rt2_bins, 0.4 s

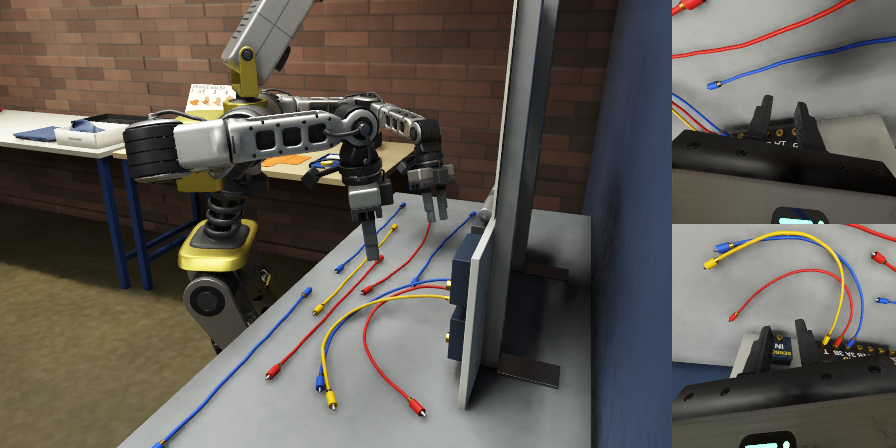R 312 -430 207, 14 0 -99, 0 100 0, 28. L 497 -23 108, 15 -31 -94, 85 53 -4, 29. Base. Camera 264 -1227 569, -1 93 -37, 100 1 -1

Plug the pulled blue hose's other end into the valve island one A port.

0 128 128 128 128 128 128 189 112 98 128 118 123 70 189 128 128 128
